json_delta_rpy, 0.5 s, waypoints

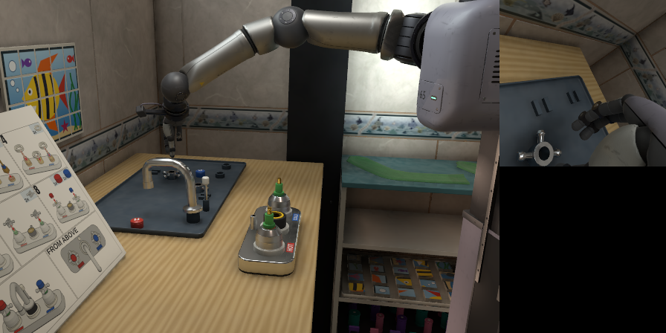R 603 -405 81, -1 0 -100, 11 -99 0, 37, tips 12 15 104, 20 64 106, 6 64 105, -8 34 55. Base. Camera 544 784 396, -12 -95 -29, -99 12 1

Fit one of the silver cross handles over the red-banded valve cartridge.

{"arm": {"position": {"x": 3.0, "y": -2.6, "z": -56.4}, "rotation": {"roll": 0.1, "pitch": -0.3, "yaw": -1.3}, "thumb": {"thumb_x": 0.1, "thumb_y": -0.6, "thumb_z": 0.7}, "index": {"index_x": 0.0, "index_y": 0.1, "index_z": 0.0}, "middle": {"middle_x": -0.1, "middle_y": 0.3, "middle_z": -0.1}, "ring": {"ring_x": 0.0, "ring_y": 0.0, "ring_z": 0.1}}, "base": {"forward": 0.1, "left": 0.0, "turn_left": 0.0}}
